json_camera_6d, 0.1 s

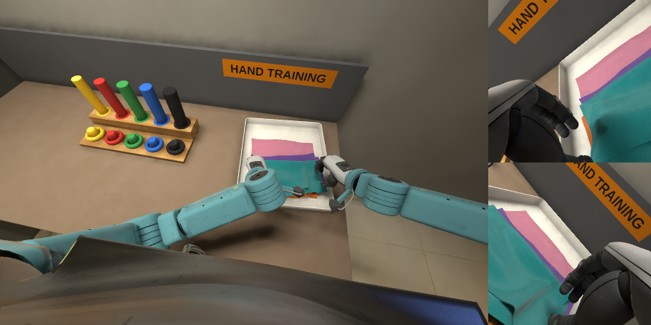R 249 45 604, -4 37 93, -17 -92 36, 27, tips 15 26 124, 21 68 126, 4 68 126. L 37 50 600, -2 46 89, 16 88 -45, 36, tips 15 -21 124, 21 -73 126, 4 -72 125. Base. Head 9 57. Camera 1413, 0 -54 -84
{"right": {"position": [0.249, 0.045, 0.604], "rotation": [-0.984, 0.147, -0.100, -0.173, -0.917, 0.358], "gripper": 0.027, "thumb": [0.015, 0.026, 0.124], "index": [0.021, 0.068, 0.126], "middle": [0.004, 0.068, 0.126]}, "left": {"position": [0.037, 0.050, 0.600], "rotation": [0.986, -0.137, 0.094, 0.165, 0.879, -0.447], "gripper": 0.036, "thumb": [0.015, -0.021, 0.124], "index": [0.021, -0.073, 0.126], "middle": [0.004, -0.072, 0.125]}, "base": [0.000, 0.000, 0.000], "head": [0.149, 1.001]}

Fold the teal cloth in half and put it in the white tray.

{"right": {"position": [0.242, 0.051, 0.618], "rotation": [-0.977, 0.179, -0.119, -0.209, -0.922, 0.326], "gripper": 0.027, "thumb": [0.015, 0.026, 0.124], "index": [0.021, 0.067, 0.126], "middle": [0.004, 0.068, 0.126]}, "left": {"position": [0.045, 0.062, 0.613], "rotation": [0.978, -0.176, 0.114, 0.208, 0.882, -0.423], "gripper": 0.036, "thumb": [0.016, -0.021, 0.124], "index": [0.021, -0.073, 0.126], "middle": [0.004, -0.072, 0.125]}, "base": [0.000, 0.000, 0.000], "head": [0.147, 1.001]}
